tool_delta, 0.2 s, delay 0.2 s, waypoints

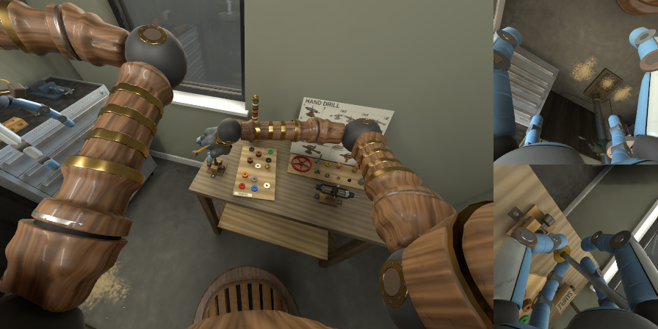R -168 605 578, -40 78 49, 20 -45 87, 36, tips 0 -31 178, 24 0 175, 0 24 175, -31 2 178. L -576 334 318, -2 100 5, 88 4 -47, 195, tips 0 110 179, 110 0 179, 0 -110 179, -110 0 179. Camera 761, 0 79 62, 100 0 0

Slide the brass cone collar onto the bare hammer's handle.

R500500500500500500548t500472508i559500511m500533509r456496509 L500500500
